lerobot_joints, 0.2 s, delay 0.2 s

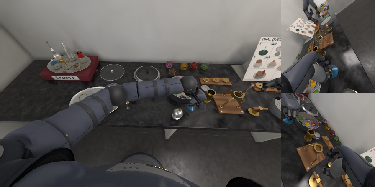R joints 49 75 -39 60 107 -74 -58, 516 -592 174, 0 0 -100, 82 58 0, 26, tips 15 26 125, 24 68 125, 6 67 126, -10 40 66, -21 39 59. L joints 61 -9 -78 74 50 -60 12, 465 -248 78, 1 0 -100, -39 92 -1, 6, tips 15 -34 124, 24 -57 126, 6 -54 125, -10 -40 62, -21 -39 56. Torso joints 802. Base. Head 8 54. Camera 123 9 604, 58 8 -81, 14 -99 0
{"right_j1.pos": 49.3, "right_j2.pos": 74.8, "right_j3.pos": -39.2, "right_j4.pos": 60.0, "right_j5.pos": 106.8, "right_j6.pos": -73.7, "right_j7.pos": -58.3, "right_grip.pos": 28, "right_thumb_x.pos": 15.4, "right_thumb_y.pos": 26.0, "right_thumb_z.pos": 124.8, "right_index_x.pos": 24.2, "right_index_y.pos": 67.6, "right_index_z.pos": 125.2, "right_middle_x.pos": 6.1, "right_middle_y.pos": 67.3, "right_middle_z.pos": 125.7, "right_ring_x.pos": -10.0, "right_ring_y.pos": 40.3, "right_ring_z.pos": 66.1, "right_little_x.pos": -21.2, "right_little_y.pos": 39.4, "right_little_z.pos": 59.2, "left_j1.pos": 61.3, "left_j2.pos": -9.0, "left_j3.pos": -78.3, "left_j4.pos": 73.7, "left_j5.pos": 50.2, "left_j6.pos": -59.6, "left_j7.pos": 12.3, "left_grip.pos": 7, "left_thumb_x.pos": 15.0, "left_thumb_y.pos": -34.4, "left_thumb_z.pos": 124.5, "left_index_x.pos": 23.6, "left_index_y.pos": -57.0, "left_index_z.pos": 125.7, "left_middle_x.pos": 5.8, "left_middle_y.pos": -54.3, "left_middle_z.pos": 125.3, "left_ring_x.pos": -9.7, "left_ring_y.pos": -39.8, "left_ring_z.pos": 61.7, "left_little_x.pos": -20.7, "left_little_y.pos": -39.1, "left_little_z.pos": 55.6, "t1.pos": 801.8, "forward.pos": 0.0, "left.pos": 0.0, "turn_left.pos": 0.0, "pan.pos": 8.1, "tilt.pos": 53.9}

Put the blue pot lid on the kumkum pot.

{"right_j1.pos": 49.3, "right_j2.pos": 74.9, "right_j3.pos": -39.2, "right_j4.pos": 60.2, "right_j5.pos": 106.8, "right_j6.pos": -73.6, "right_j7.pos": -58.2, "right_grip.pos": 28, "right_thumb_x.pos": 15.4, "right_thumb_y.pos": 25.2, "right_thumb_z.pos": 124.8, "right_index_x.pos": 24.2, "right_index_y.pos": 67.7, "right_index_z.pos": 125.2, "right_middle_x.pos": 6.0, "right_middle_y.pos": 67.4, "right_middle_z.pos": 125.6, "right_ring_x.pos": -10.1, "right_ring_y.pos": 40.6, "right_ring_z.pos": 66.1, "right_little_x.pos": -20.9, "right_little_y.pos": 39.3, "right_little_z.pos": 59.1, "left_j1.pos": 76.8, "left_j2.pos": 0.3, "left_j3.pos": -84.2, "left_j4.pos": 88.5, "left_j5.pos": 55.6, "left_j6.pos": -63.9, "left_j7.pos": 35.9, "left_grip.pos": 0, "left_thumb_x.pos": 15.9, "left_thumb_y.pos": -42.1, "left_thumb_z.pos": 122.5, "left_index_x.pos": 22.6, "left_index_y.pos": -51.9, "left_index_z.pos": 123.8, "left_middle_x.pos": 5.8, "left_middle_y.pos": -50.3, "left_middle_z.pos": 124.3, "left_ring_x.pos": -9.7, "left_ring_y.pos": -41.1, "left_ring_z.pos": 58.6, "left_little_x.pos": -21.2, "left_little_y.pos": -41.0, "left_little_z.pos": 52.5, "t1.pos": 801.6, "forward.pos": 0.0, "left.pos": 0.0, "turn_left.pos": 0.0, "pan.pos": 8.0, "tilt.pos": 53.9}
